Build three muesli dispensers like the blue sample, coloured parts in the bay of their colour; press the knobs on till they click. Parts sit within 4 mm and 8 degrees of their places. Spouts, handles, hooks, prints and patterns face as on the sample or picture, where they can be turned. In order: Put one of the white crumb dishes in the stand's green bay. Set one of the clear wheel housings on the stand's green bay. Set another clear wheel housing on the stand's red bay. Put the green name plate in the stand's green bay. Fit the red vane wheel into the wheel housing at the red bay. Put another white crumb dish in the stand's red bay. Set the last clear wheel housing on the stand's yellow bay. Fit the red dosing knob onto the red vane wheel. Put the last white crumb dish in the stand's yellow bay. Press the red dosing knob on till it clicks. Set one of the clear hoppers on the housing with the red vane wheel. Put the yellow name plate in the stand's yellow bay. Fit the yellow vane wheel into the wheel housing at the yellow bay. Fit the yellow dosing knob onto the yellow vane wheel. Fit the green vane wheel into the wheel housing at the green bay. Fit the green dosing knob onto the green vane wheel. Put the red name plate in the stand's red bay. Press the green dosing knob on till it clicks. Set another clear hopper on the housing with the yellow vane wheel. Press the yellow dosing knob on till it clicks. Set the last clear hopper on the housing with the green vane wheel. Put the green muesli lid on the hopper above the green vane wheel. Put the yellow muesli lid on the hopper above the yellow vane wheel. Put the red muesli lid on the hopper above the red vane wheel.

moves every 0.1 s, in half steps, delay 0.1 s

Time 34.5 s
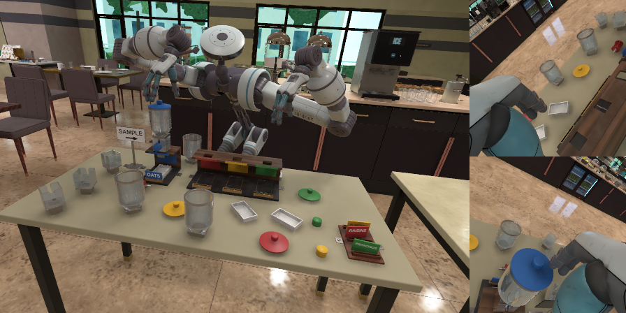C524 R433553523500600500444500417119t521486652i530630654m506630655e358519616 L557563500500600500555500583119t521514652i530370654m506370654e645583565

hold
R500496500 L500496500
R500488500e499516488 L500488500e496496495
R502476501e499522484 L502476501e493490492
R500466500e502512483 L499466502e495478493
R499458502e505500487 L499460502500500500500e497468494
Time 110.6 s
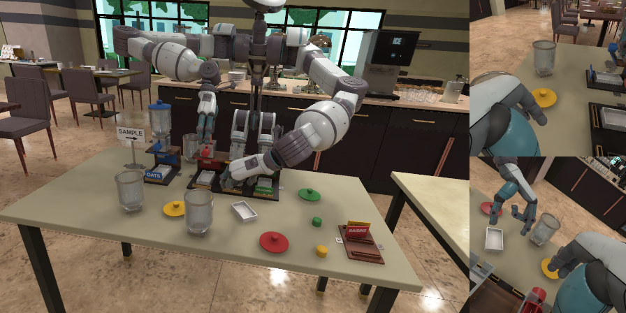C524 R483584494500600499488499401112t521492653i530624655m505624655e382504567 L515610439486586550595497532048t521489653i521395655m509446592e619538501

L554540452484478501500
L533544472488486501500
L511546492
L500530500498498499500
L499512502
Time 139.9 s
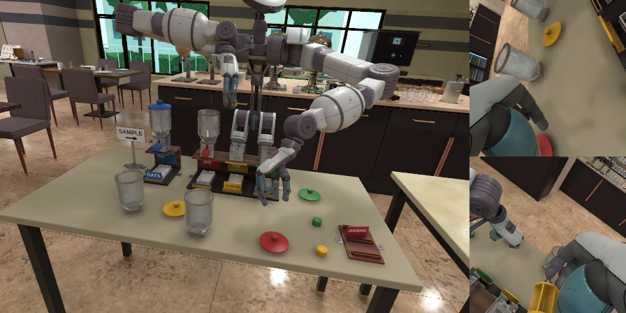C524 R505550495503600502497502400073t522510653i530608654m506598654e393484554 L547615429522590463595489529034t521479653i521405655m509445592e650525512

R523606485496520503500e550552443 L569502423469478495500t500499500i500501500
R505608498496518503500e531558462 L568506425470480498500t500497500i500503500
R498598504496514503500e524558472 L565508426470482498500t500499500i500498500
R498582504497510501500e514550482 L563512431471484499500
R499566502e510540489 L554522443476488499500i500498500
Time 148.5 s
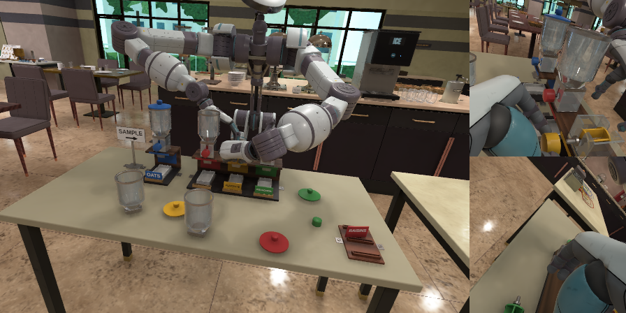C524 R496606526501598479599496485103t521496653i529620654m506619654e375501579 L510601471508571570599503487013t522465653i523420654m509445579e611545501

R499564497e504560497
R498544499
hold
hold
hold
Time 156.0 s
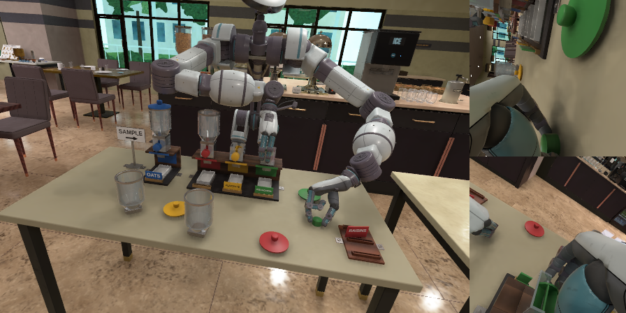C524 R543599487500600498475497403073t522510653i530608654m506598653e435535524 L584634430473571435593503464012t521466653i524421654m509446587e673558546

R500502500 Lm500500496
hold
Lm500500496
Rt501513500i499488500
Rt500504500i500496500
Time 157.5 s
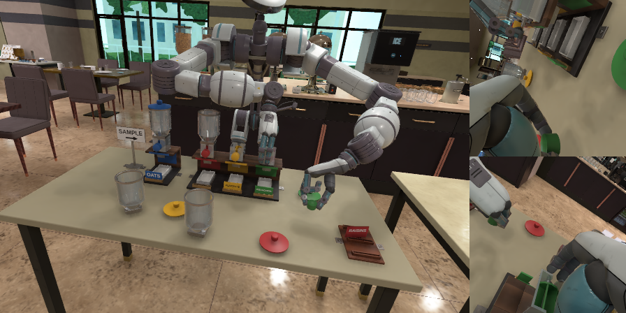C524 R543599487500600497475497403101t521497653i530621654m506617654e435535524 L577619435477585453594507467013t521465653i523420654m509444579e674546539

R500456500i500498500 L441466531558496487500
R500436500m500501500e497466494 L440468530558496487500e436478431
R502426501e496456491 L440468530558496487500
R503412499500498500500e496450491 L440466530557496485500
R503406499500494500500t500498500i500502500m500502500e495446493 L440470530557496485500
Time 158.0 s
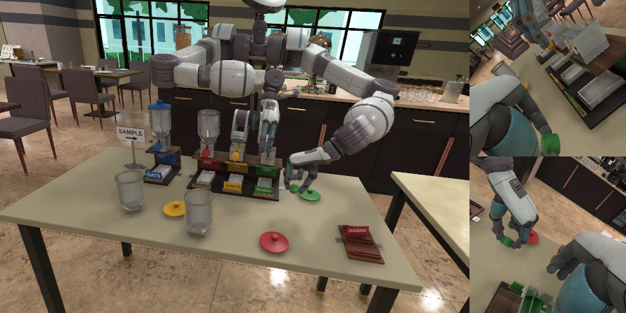C524 R543585487500600497475497403102t521496653i530619654m506619655e435529523 L562610445488599500596511476013t521465653i523420654m509444579e660540523

R505400496500490500500t500495500i500505500m500505500e495442493 L440472530556496484500
R504402493502488501500t500496500e494444495 L440474530556496484500
R504410493502488501500e496448495 L441476532556496484500
R504422493502490501500e496454498 L441474531554496483500
R505436496502492501500e496462498 L449482534551498484500
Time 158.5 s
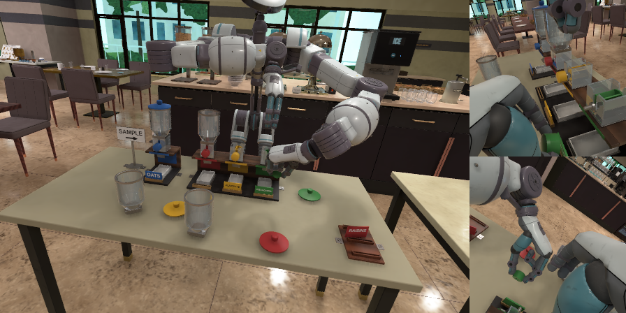C524 R544560485500600498484497401112t521492653i530624654m506624655e433515521 L548603455501588548599507485013t521465653i523420654m509444579e639538509

R505448496500494500500 L457486536543498486500
R503472499 L474502545528500490500
L490508545514500494500
L501506530
L501504512
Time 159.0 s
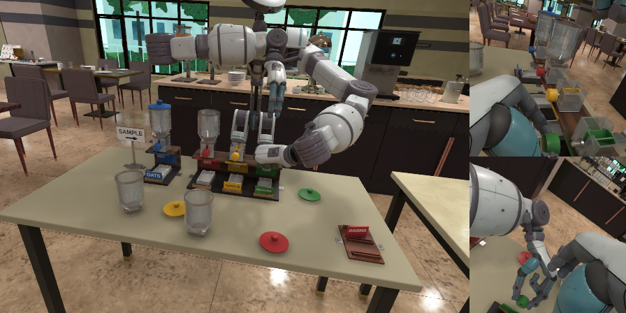C524 R545552485500600498488498401112t521492653i530624654m506624655e433509521 L540601466508571570599502487013t521465653i523420654m509444579e629541506

hold
L498502499502500501500
hold
hold
L501502507507504499500
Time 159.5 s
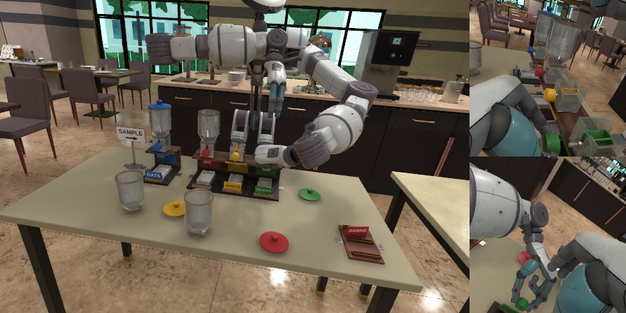C524 R545552485500600498488498401112t521492653i530624654m506624655e433509521 L540601467508570571599502487013t521465653i523420654m509444579e629542506

L500508513514508498500
L497512514518512496500t503484496
L497510514518512496500
L499506515515510497500
R500500500 L502504517510506498500e488502496
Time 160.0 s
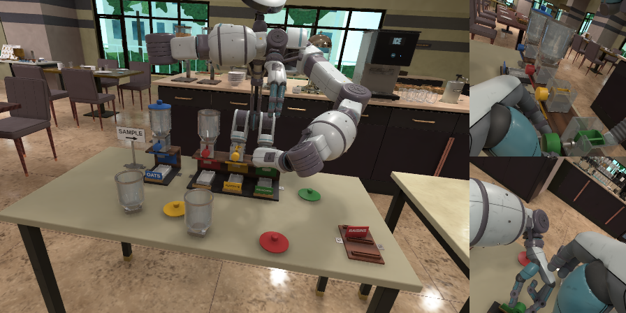C524 R545552485500600498488498401112t521492653i530624654m506624655e433509521 L540603470515561578598502480013t522465653i523420654m509444579e623545505

L504498513505504498500
L504494509500500500500
L504496509490492502500
L508496511480484503500
L510494516478482504500
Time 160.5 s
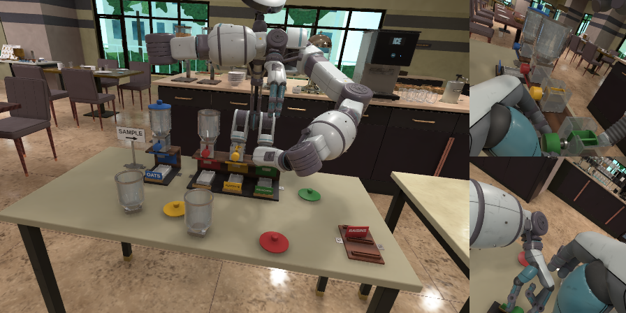C524 R545552485500600498488498401112t521492653i530624654m506624655e433509521 L541602473514562577598502481013t522465653i523420654m509444579e625545505

L509494518480484503500
L503498511487490503500
L501500503
hold
hold
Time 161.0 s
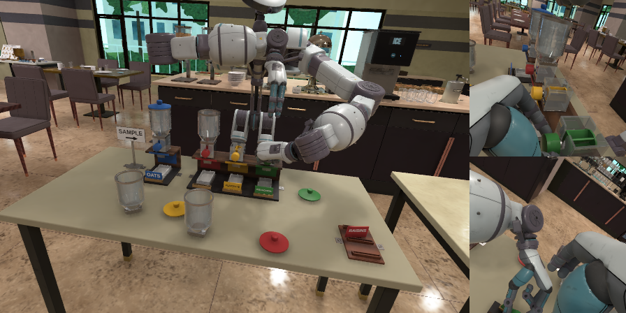C524 R545552485500600498488498401112t521492653i530624654m506624655e433509521 L542602475506571570599502489013t522465653i523420654m509444579e639543510

hold
Lt502487497i502512497
Lt501496499i501504499
Lt500501500i500499500
hold
Lt500501500
Li500499500
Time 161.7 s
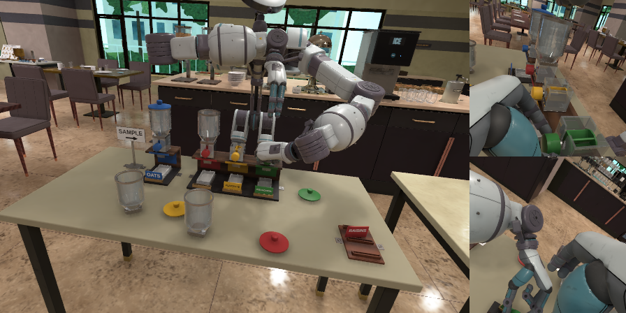C524 R545552485500600498488498401112t521492653i530624654m506624655e433509521 L542602475506571571599502489016t522467653i523419655m509444579e639543510

Lt500503500i499497500
L499496497t500507500i499492500m500501504
L499482484t500510500i499490500m500500507
L502468465497498501500i499491500m500500507
L519468447491498500500t500504500m500500507e493472487
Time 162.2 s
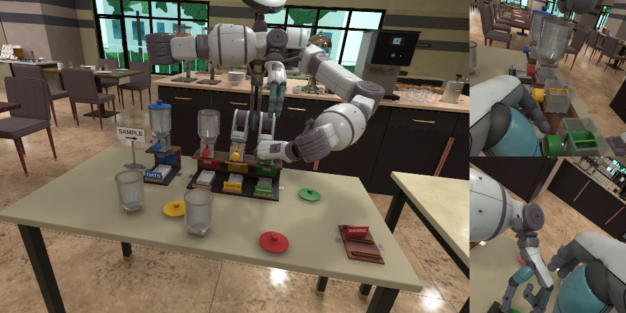C524 R545552485500600498488498401112t521492653i530624654m506624655e433509521 L542599473506571570599502489028t522476653i522410655m509445584e638542510

R500504500 L542478436485498499500m500501506e503468490
R500518500 L564490429479496498500m500501505e518470500
R502538501 L579504430474494498500t500501500i500499500e529476508
R502556501503500499500 L586510430471494499500t500504500i500496500m500500502e536480514
R500566500 L589514431471494499500t500508500i500492500e536484514
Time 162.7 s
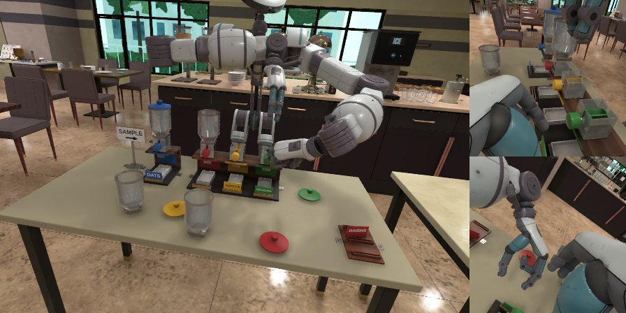C524 R545557485500600498488498401112t521492653i530624654m506624655e433511521 L556597456504581558600500493032t522478653i522406655m509446592e640536509

R498576499 L589516431471492499500t500510500i500490500e536486517
R500580500500498500500 L588516430469492500500t500511500i500489500e536488517
R500580500 L589516433469494500500t500511500i500489500e532490517
R499574502 L590518434469494500500i500493500e529494517
R500558500 L589516433469492500500e529494517
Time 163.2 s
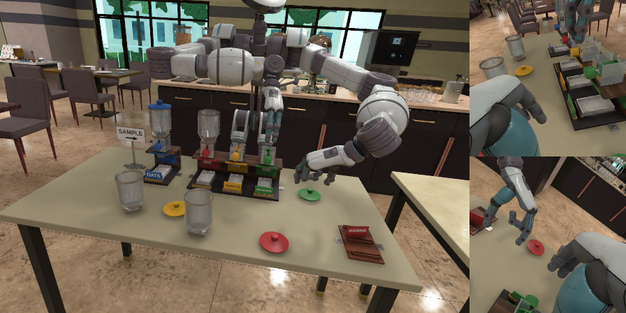C524 R545576485500600499488499401112t521492653i530624654m506624655e433522522 L579602437501594535600499499056t522494653i522390655m509446593e649533513

R500548500 L589520433470492501500e526498516
R500530500 L588522435470492501500e520504513
L586520434470492501500e516506513
L579522439472494501500e511508510
L567532449477494501500e503514506
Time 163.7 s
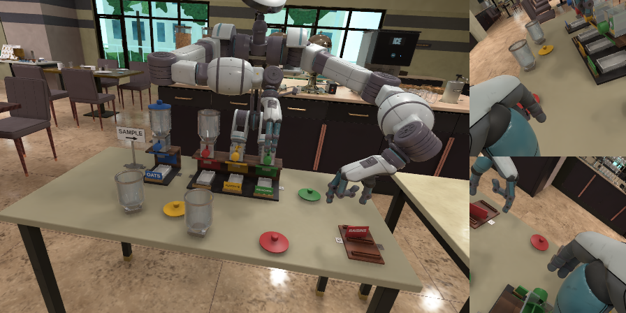C524 R545585485500600499488499401112t521492653i530624654m506624655e433527523 L602606419499599510600501507059t521496653i522388655m509446593e654533516

L544542467484496501500e498518504
L521544481491498500500e490518502
L505534494496500500500
hold
hold
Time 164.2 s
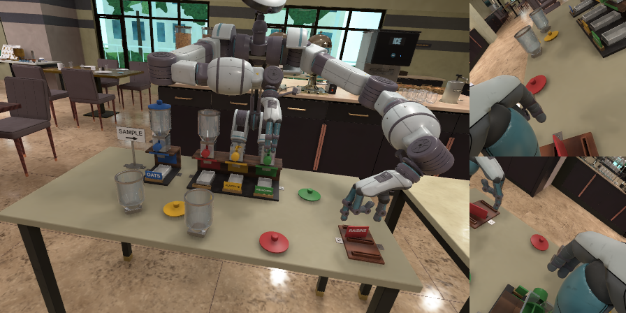C524 R545585485500600499488499401112t521492653i530624654m506624655e433527523 L610615412497600500600503509059t521496653i522388655m509446593e653537517

hold
hold
R500510500 L502514501
R499520502500502500500 L504528502
R498528504 L504542502
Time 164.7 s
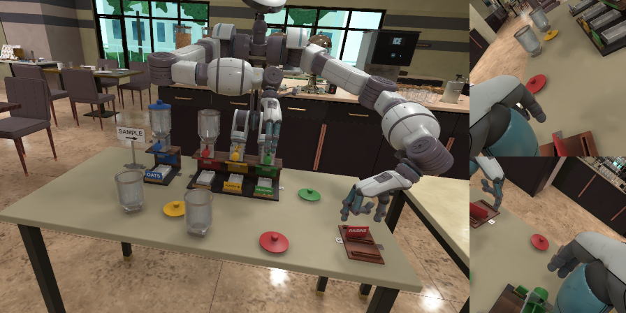C524 R545586485500600499488499401112t521492653i530624654m506624655e433527523 L610617412498600500600502509059t521496653i522388655m509446593e653537517

R499526502 L502542501t500497500i500501500
R501530503 L500538500t500493500i500505500
R499532502e504512502 L500528500t500490500i500508500
R500532500e504510502 L499516502499500497500t500489500i500510500
R500528500e504512502 Lt500496500i500510500
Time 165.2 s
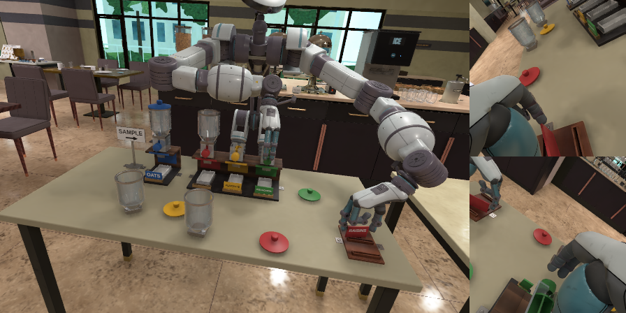C524 R545594485500600499487499401112t521492653i530624654m506624655e433532524 L611626412498600500600502509048t521488653i522395655m509446593e649542516

R501524503e504512502 Lt500497500i500505500
R499522502t500502500i500497500m500498500 L500500500i500503500m500500499
R501514498t500505500i500493500m500495500 Lt501489499i501508499m500500497
R498508499t500508500i500491500m500492500 Lt501483499i502515499m500501496
R500502500t500510500i500490500m500490500 Lt501482498i502516498m500500496
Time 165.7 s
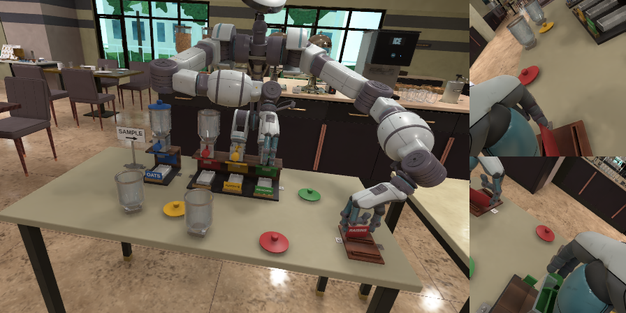C524 R545599485500600499488499401103t522496653i530618654m506620655e433534525 L611626412499600500600501509042t522485653i521399655m509446591e650542516

Rt500510500i500490500m500489500 Lt501480498i502518498m500500496
Rt500510500i500499500m500490500 Li502519498m500500496
Rt500502501i500497501m500501500 Lm500500496
Rt500508501i500492501m500500499 L500500500m500500496
Rt500515501i500487501m500497500
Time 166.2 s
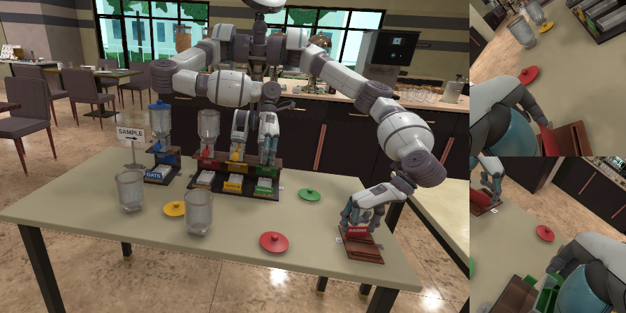C524 R545599485500600499487499401091t522503654i530614655m506613655e433535525 L611626412499600500600501509041t521484653i522400655m509446584e650542516

Rt500516500i500487500m500495500 Lm500500496
Rt501520500i499485500m500494500
R499502497t502536497i499474499m500488499
R499500493t503551492i499465497m500483498 Lm500498498
R499500493
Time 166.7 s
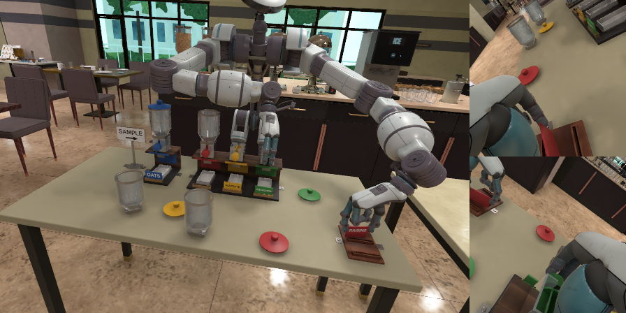C524 R545599485500600499488499401086t521505654i530611655m506612654e433535525 L611626412499600500600501509041t521484653i522400655m509446580e650542516

Rt504553491i500463496m501482498
hold
Rt504552490
hold
hold
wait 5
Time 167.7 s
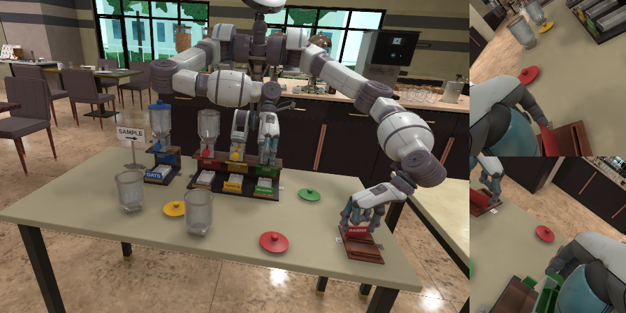C524 R545599484500600499487499401085t521506654i530611655m506612654e433535525 L611626412499600500600501509042t521484653i522400655m509444579e650542516

Rt505552491
hold
hold
Rm500482498
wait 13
Rt504545494i499468497m500484499
Rt501519500i499487500m500493500
Rt499500500i500501500m500501500
Rt499500500 L500496500
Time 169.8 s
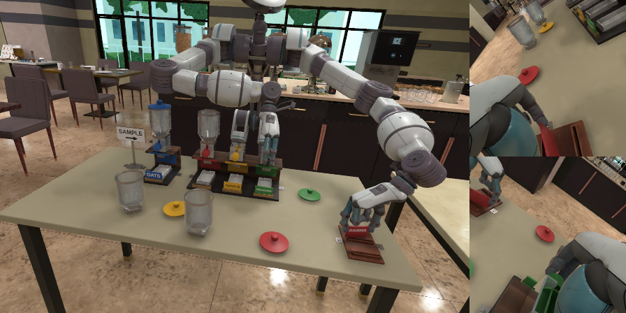C524 R545599484500600499487499401087t522504654i530611655m506612655e433535525 L611626412499600500600501509042t521484653i522400655m509444579e650542516

Rt500501500m500501500 L500478500
Rt500501500i500501500m500501500 L495458502e519476503
Rt500499500i500502500m500502500 L474450511e527472509
Rt500494500i500506500m500506500 L449456525502502501500e529478513
Rt500490500i500509500m500509500 L422468538502504501500e527488514
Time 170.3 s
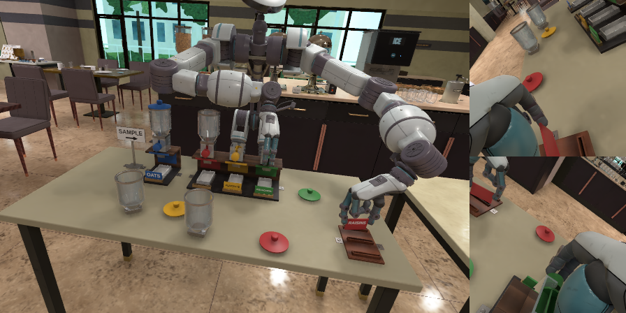C524 R545599484500600499487499401092t521502653i530615655m506615655e433534525 L607618414499600499600501509042t521484653i522400655m509444579e653538517

R500500500t500490500i500510500m500510500 L408482543500506500500e520494513
Rt500495500i500505500m500506500 L400490545499506502500e512498508
R500494500i499500500m500502500 L399494547501506503500e503500504
R500478500 L398498549502506501500e496502498
R500454500 L397496548502506501500e492504494
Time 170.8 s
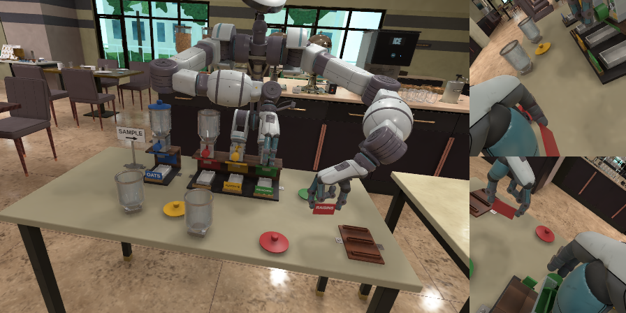C524 R545598484500600499487499401113t521491653i530624655m506625655e433534525 L583614425499600500600501504042t521484653i522400655m509444578e658536520

R497434501 L399498547502506501500e488504492
R493420501 L398496544499506502500e483502489
R481406502 L397496546499506502500e480502487
R466402505 L397498548e474504484
R452402509500498500500 L397498548502504501500e471506483
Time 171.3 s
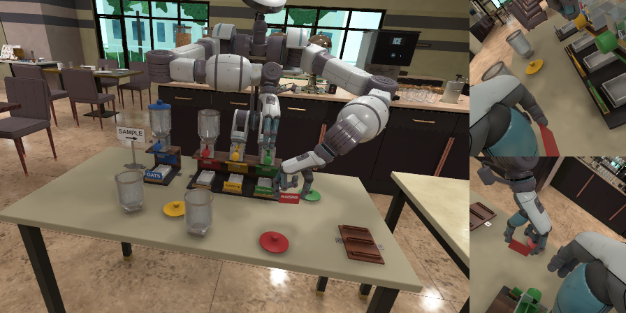C524 R542579485500600499487499401112t521492653i530624655m506625655e431525524 L556614437498600500600501499042t521484653i522400655m509444578e654537517

R446400508 L397494548502506501500e465504480
R441406510 L397498548500506500500e462506478
R441404510 L400496545499506502500e460504477
R441406510 L399498547499506502500e456504477
R444408509 L399498547500506500500e449504476
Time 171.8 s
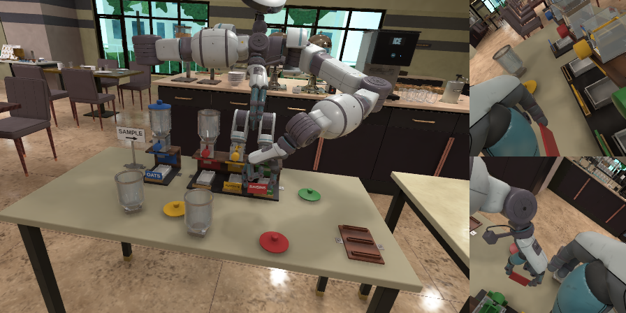C524 R528554488500600498488498401112t521492653i530624655m506625655e417511530 L530613449498600500600502494042t521484653i522400655m509444578e645538512

R446416508 L397496546500506500500e446504474
R452426507499500502500 L397498546e443506475
R461438507 L397498546501504503500e440506476
R470450505 L397496546499506502500e435502478
R483472502 L400500550500506500500e432506479
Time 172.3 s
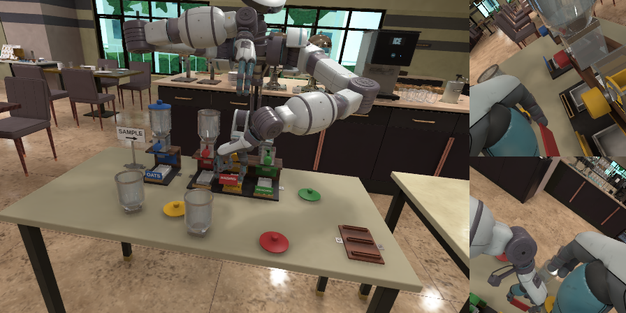C524 R516534490500600497489497401112t521492653i530624655m506625655e407500538 L503612461498600501599502490042t521484653i522400655m509444578e630539505

L404502547500506500500e431506480
L410508544e434510484
R501500498 L423514537499504502500e442510490
L452530532
L480540521
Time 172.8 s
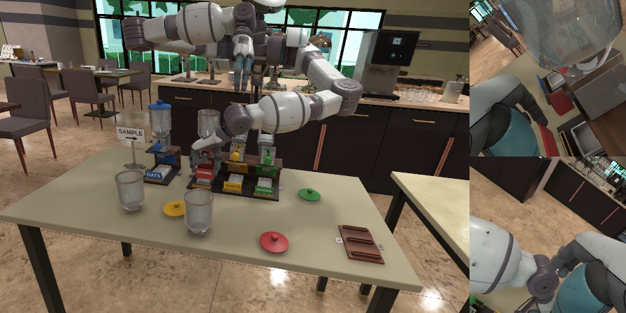C524 R514532490499600498488498401112t521492653i530624655m506625655e405498539 L480614473498600501599502485042t521484653i522400655m509444578e613540501

L497530510
L501510503
hold
hold
L502504501501502507500
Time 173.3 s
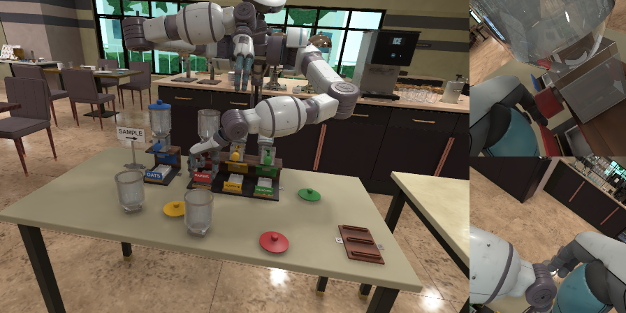C524 R514532490499600498488498401112t521492653i529624655m506625655e405497539 L479619475498600500599502485042t521484653i522400655m509444578e611543501

L505506498499502515500
L510508498499500520500
L510506498500500518500
L507510499501500512500
L503514499
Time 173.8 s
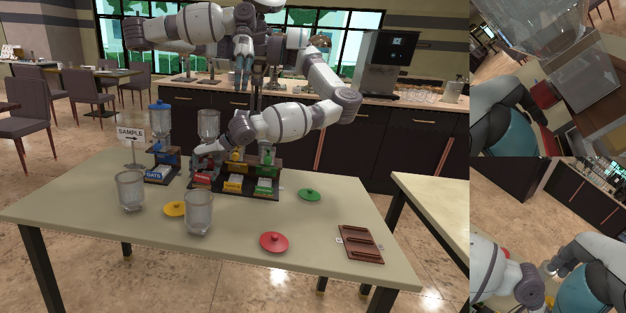C524 R514532490499600498488498401112t521492653i530624655m506625655e405498539 L480620475485599500598515484042t521484653i522400655m509444578e616549505

hold
L497504501
hold
hold
hold
hold
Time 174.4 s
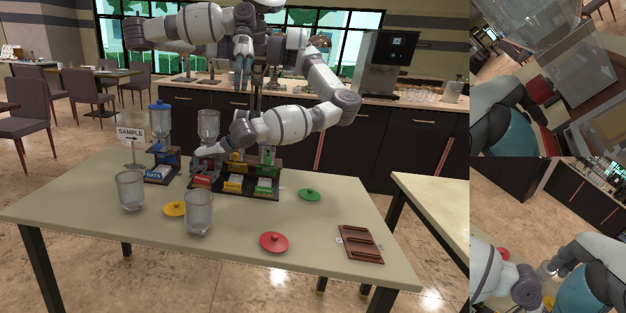C524 R514532490499600498488498401112t521492653i529624655m506625655e405498539 L480622475484599500598516485042t521484653i522400655m509444578e617551506

L503502499
L505504498499500497500
L503506499497500492500e492484489
L495506502497500487500
L490510502498500483500
L488510501498500481500
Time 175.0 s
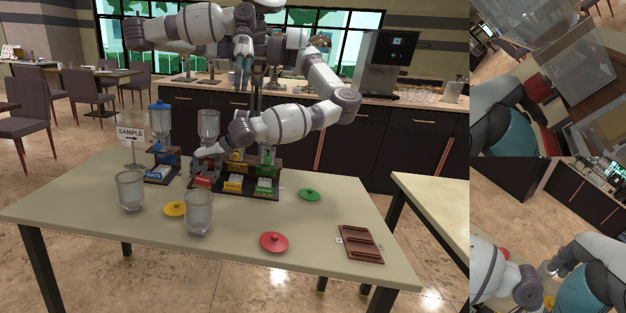C524 R514532490499600498488498401112t521492653i530624655m506625655e405498539 L480623475489599499598511484042t522484653i522399655m509444578e615549504

L493510501497500487500
L498508499
L500504500
hold
hold
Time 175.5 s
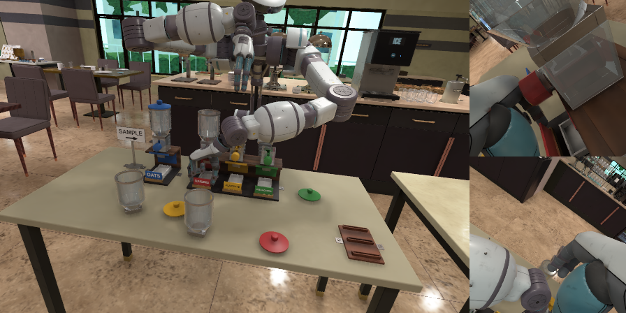C524 R514532490499600498488498401112t521492653i530624655m506625655e405498539 L479625474498600498599502484042t522484653i522400655m509444578e610547502

hold
Lt501486499i501514499
Lt500495500i500505500
Lt500501500i500499500
hold
Li500499500
